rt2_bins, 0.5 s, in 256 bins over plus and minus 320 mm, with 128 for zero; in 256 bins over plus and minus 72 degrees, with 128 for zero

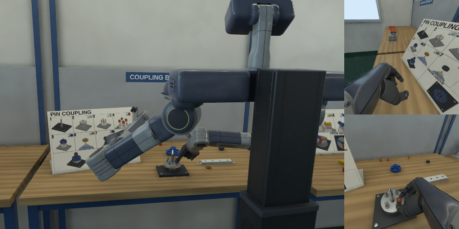R 512 94 71, 37 47 -81, 81 -58 4, 6, tips 13 32 124, 15 62 125, 6 45 63, -10 43 56, -22 42 51. L 540 390 122, 58 5 -81, 9 -100 0, 15, tips 15 -26 125, 15 -68 125, 7 -44 74, -10 -40 65, -21 -39 59. Base. Camera -728 451 548, 95 -24 -20, -24 -97 3

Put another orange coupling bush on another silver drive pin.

0 128 128 128 128 128 128 217 128 126 128 128 130 128 128 127 130 128 127 130 128 127 129 128 128 150 128 128 128 215 128 128 128 128 128 128 128 128 128 128 128 128 128 128 128 128 128 128
